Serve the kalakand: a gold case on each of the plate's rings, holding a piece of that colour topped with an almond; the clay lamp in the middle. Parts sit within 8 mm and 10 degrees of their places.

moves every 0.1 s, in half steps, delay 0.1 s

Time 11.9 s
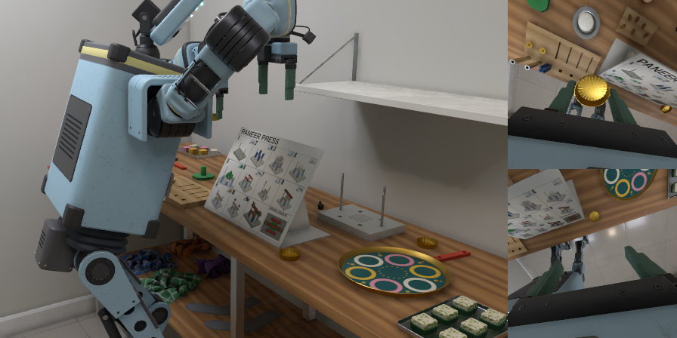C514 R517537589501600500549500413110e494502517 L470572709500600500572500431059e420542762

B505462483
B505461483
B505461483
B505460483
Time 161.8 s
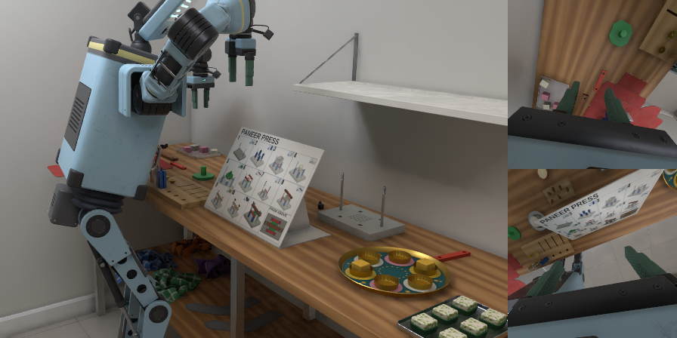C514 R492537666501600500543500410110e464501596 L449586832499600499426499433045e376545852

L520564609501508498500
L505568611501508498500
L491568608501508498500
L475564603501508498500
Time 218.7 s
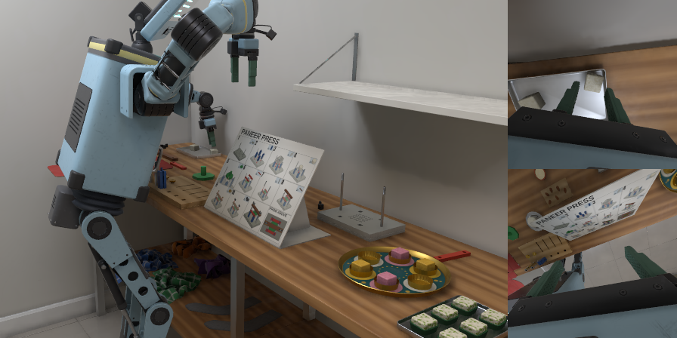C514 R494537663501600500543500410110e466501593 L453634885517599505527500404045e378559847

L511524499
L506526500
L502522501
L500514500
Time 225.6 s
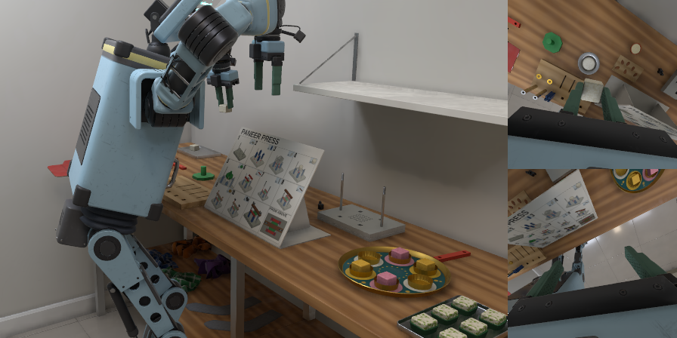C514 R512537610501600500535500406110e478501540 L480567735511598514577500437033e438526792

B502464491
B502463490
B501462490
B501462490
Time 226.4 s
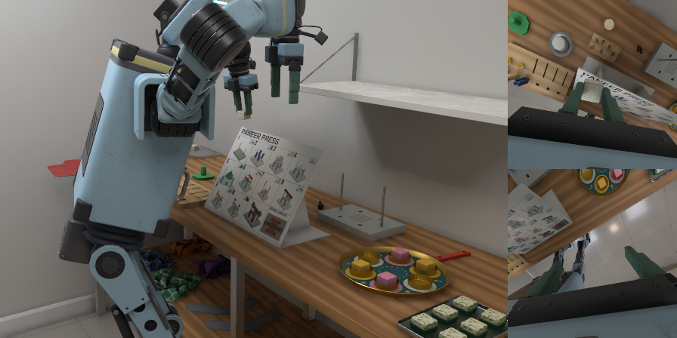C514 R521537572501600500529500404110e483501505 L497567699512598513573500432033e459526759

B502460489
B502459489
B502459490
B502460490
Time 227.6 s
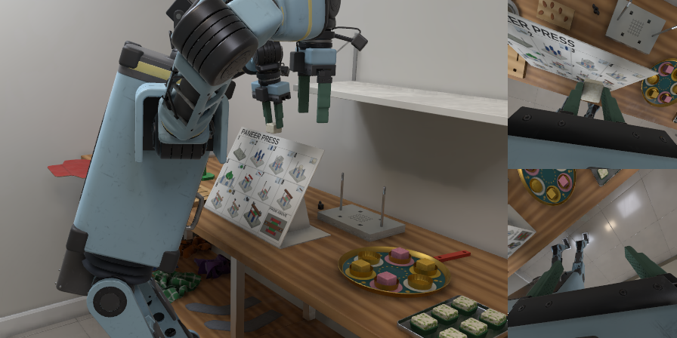C514 R531537511501600500519500402110e487501450 L520567640513598512566500425033e487526705

B502464491
B502465491
B501466491
B501467491
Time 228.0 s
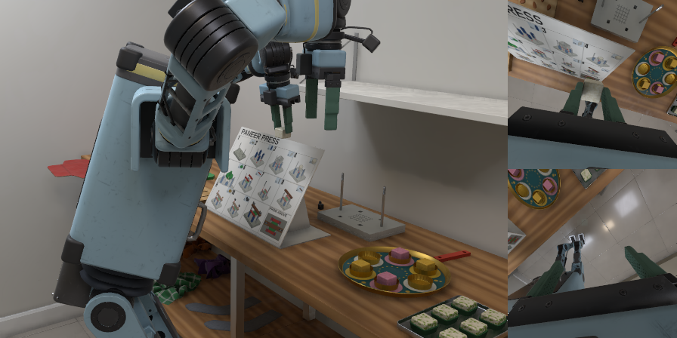C514 R533538493501600500517500401110e487501433 L525567622514598512564500423033e494526688

B501468492
B501469492
B502470492
B502471492
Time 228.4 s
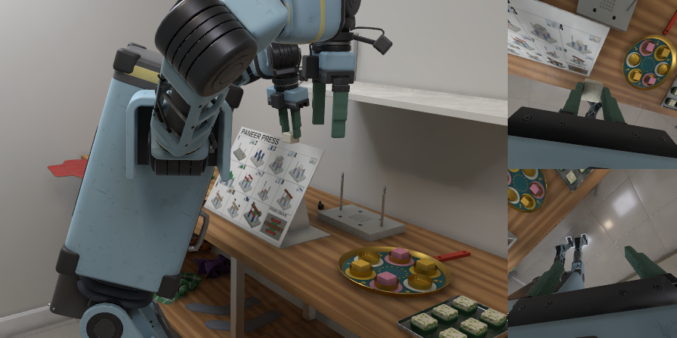C514 R534537477501600500514500401110e487501419 L529567607514598511562500422033e500526674

B501473493
B501474494
B501475494
B501477494
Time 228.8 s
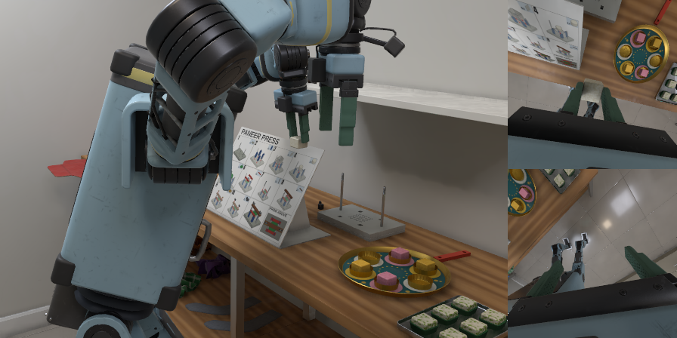C514 R535537466501600500512500401110e486501406 L532567595514598511561500421033e505526661

B501479494
B501480494
B501482495
B501483496
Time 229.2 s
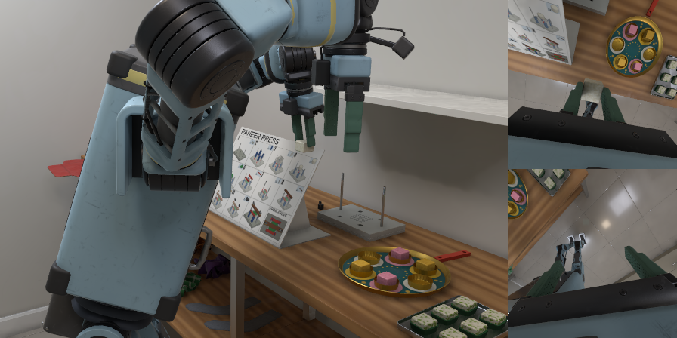C514 R535537455501600500511500401110e485501397 L535567585514598511559500420033e509526652

B500485496
B500487497
B501489497
B501490497
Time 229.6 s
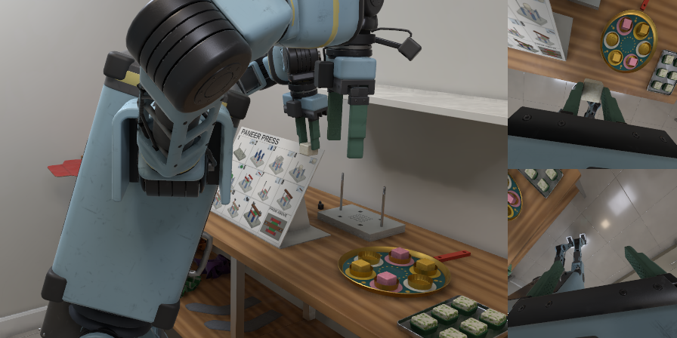C514 R535537447501600500509500400110e485501391 L536567577515598511558500419033e511526645

B500492498
B500494499
B500495499
hold
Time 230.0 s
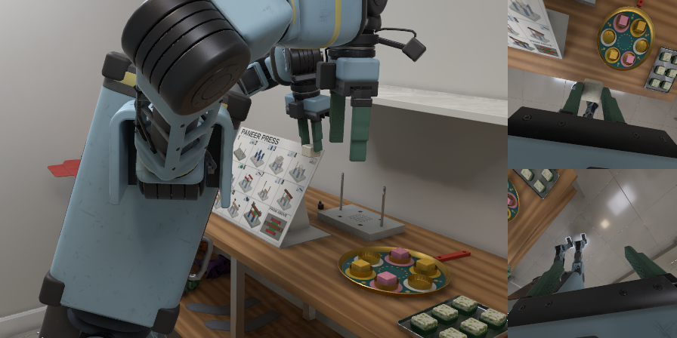C514 R535537444501600500509500400110e485501388 L537567573515598510558500419033e512526642

hold
hold
hold
hold
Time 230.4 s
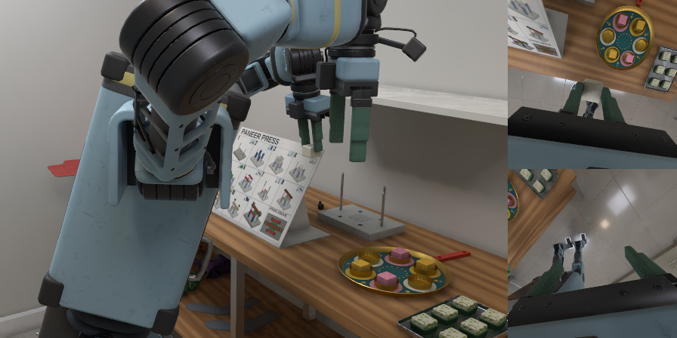C514 R535537444501600500509500400110e485501388 L537567573515598510558500419033e512526642

hold
L509510497
L523522493
L547542486
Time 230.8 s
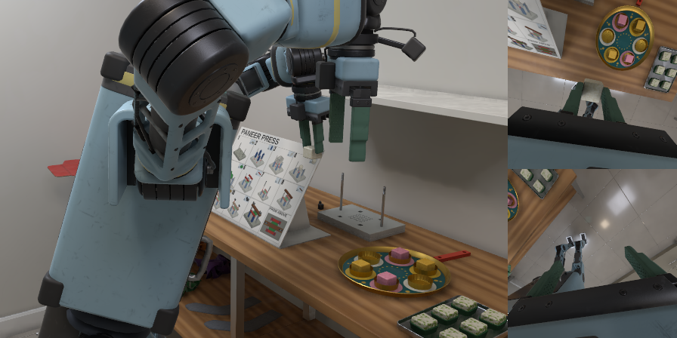C514 R535537444501600500509500400110e485501388 L541570572515598510558500418033e513527641

L566558479
L576570472
L583574472
L585578470498500499500
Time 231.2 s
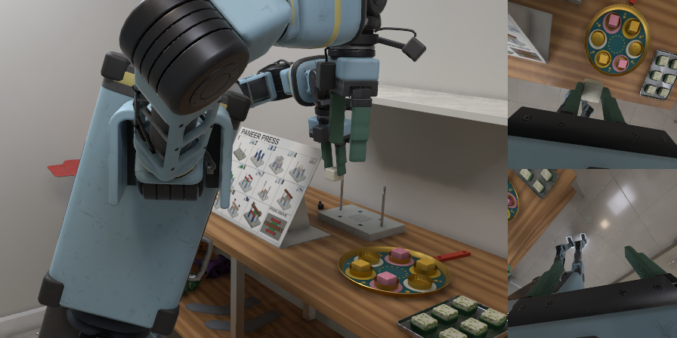C514 R535537444501600500509500400110e485501388 L556584567514598511558501419033e522535634

L585578470e539538458
L587580471e538534453
L587580471e535538450
L587580471498502499500e534542446
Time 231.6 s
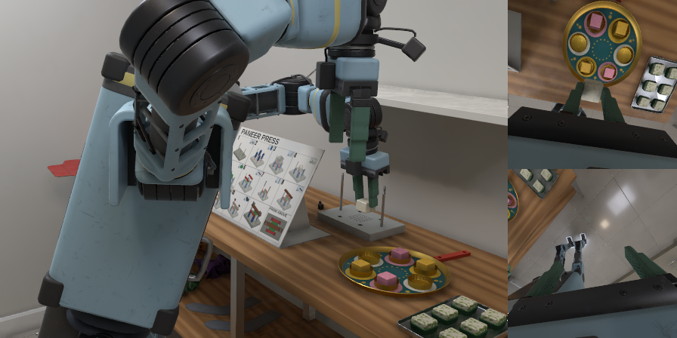C514 R535537444501600500509500400110e485501388 L574602561514598511558501419033e531543624

L589580472e532542439
L587584471e532546433
L585578470
L576582474
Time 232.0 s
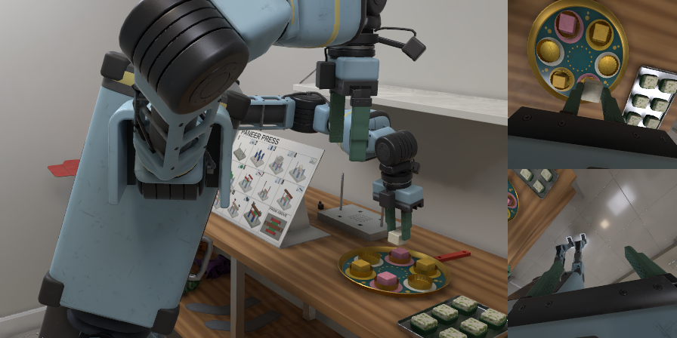C514 R535538444501600500509500400110e485501388 L593620555513599510557501418033e537553609

L566574479
L542558486
L521538492
L509516499
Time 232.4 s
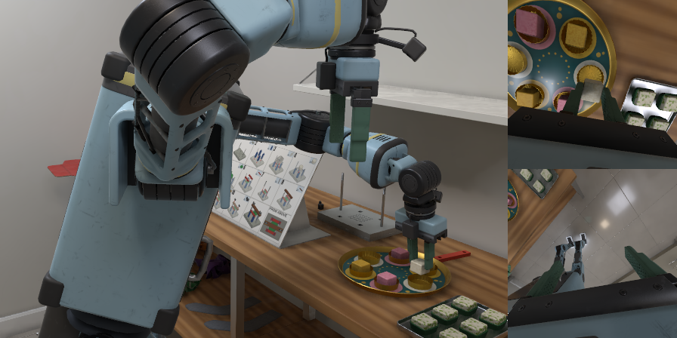C514 R535537444501600500509500400110e485501388 L602632552514598510557500418033e540561598

L503506499
hold
L500500500
hold
hold
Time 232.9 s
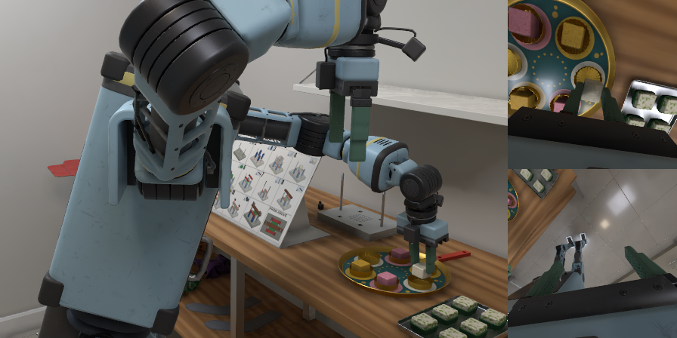C514 R535537444501600500509500400110e485501388 L603633552515598510557500418033e540562598

hold
L500498500
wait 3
L501506511
L503514518
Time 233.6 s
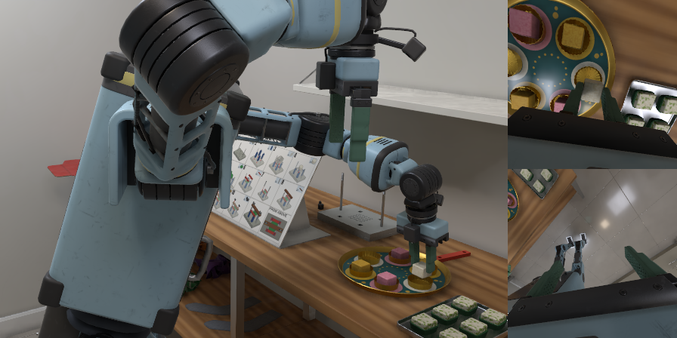C514 R535537444501600500509500400110e485501388 L603633552515598510557500418033e539562599

L502524513
L501528504
L500524500
L500518500e502502494
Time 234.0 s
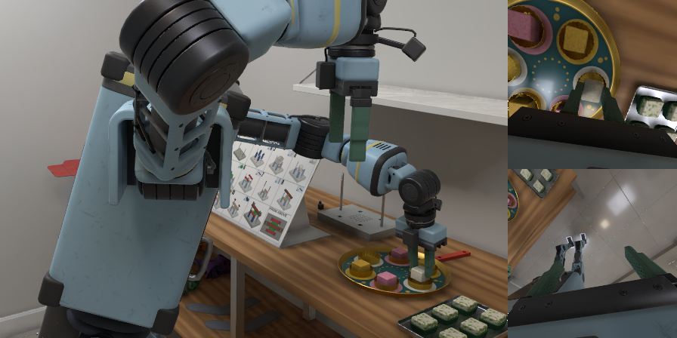C514 R535537444501600500509500400110e485501388 L603638555514598510557500418033e539565599

hold
hold
L500500500
hold
hold
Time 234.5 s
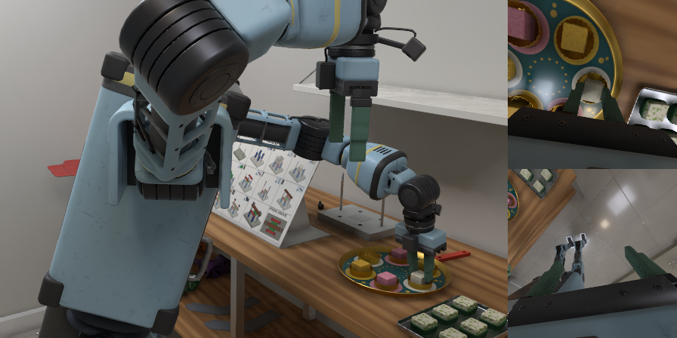C514 R535537444501600500509500400110e485501388 L603640555515598510557500418033e539564598

hold
L500500500499500502509
hold
hold
hold
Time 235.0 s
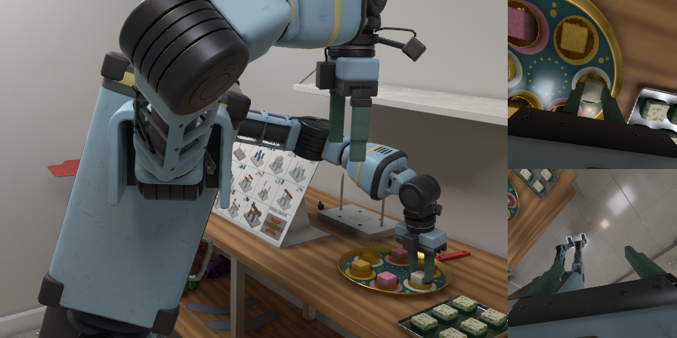C514 R535537444501600500509500400110e485501388 L603640555514599510557500418035e539565598

hold
hold
L500492500
L500478500
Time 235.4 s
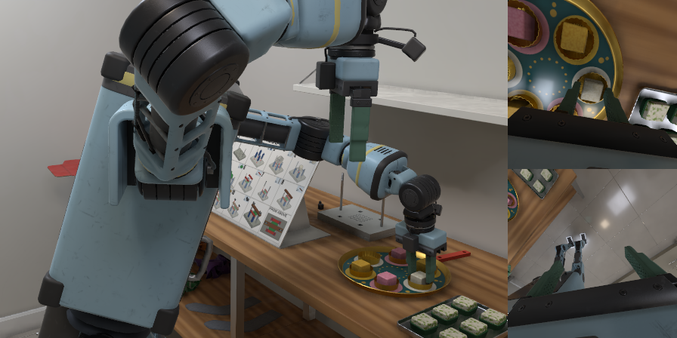C514 R535537444501600500509500400110e485501388 L603639555514599510557500418042e539564598

L490454505
L472428514
L455414523497500501500
L435412532497502503500e479448577
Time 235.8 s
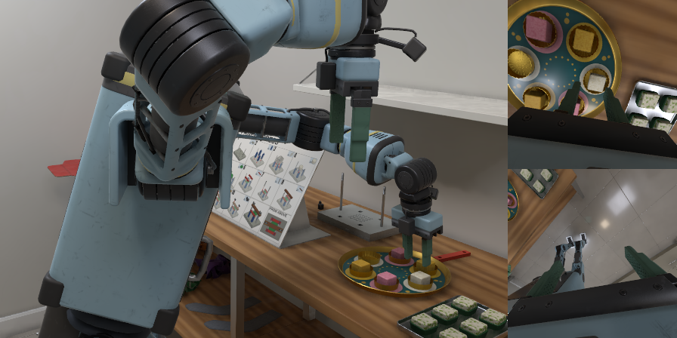C514 R535537444501600500509500400110e485501388 L598625558514599509557500418042e538557608

L421418538498502506500e470450581
L416422540498502508500e464458579
L413426542496502507500e459462577
L411428543496502507500
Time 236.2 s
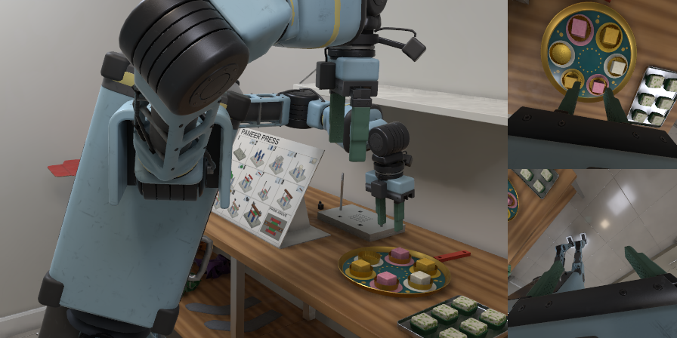C514 R535538444501600500509500400110e485501388 L577606567510599506556499417042e530547625

L413424542498502506500
L411424543498502508500
L411426541498502508500
L413428542498500508500
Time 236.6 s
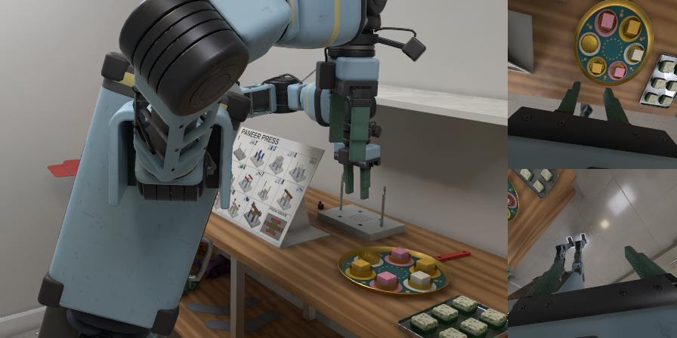C514 R535537444501600500509500400110e485501388 L561591575507600504555499416042e518540639

L413428542498500508500e437466551
L413426543498502508500
L416428540498502508500
L421436536498502508500
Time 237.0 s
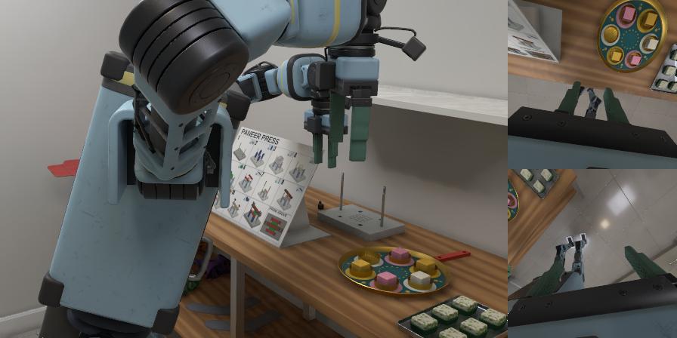C514 R535537444501600500509500400110e485501388 L542575584502600501554500416042e504534650

L436446530
L458464520499500504500
L477480512
hold
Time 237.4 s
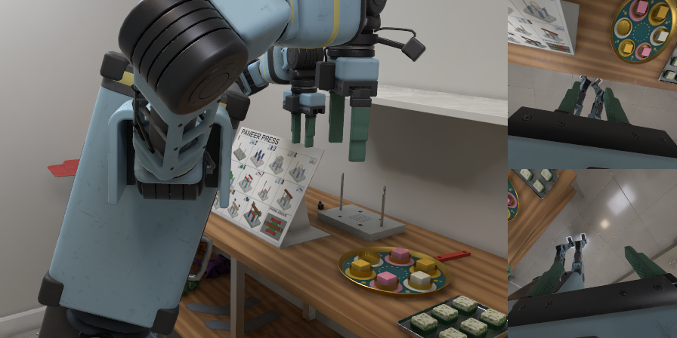C514 R535537444501600500509500400110e485501388 L532566588500600500554500416042e496532654

L498498499
hold
L500500500
hold
B500502500
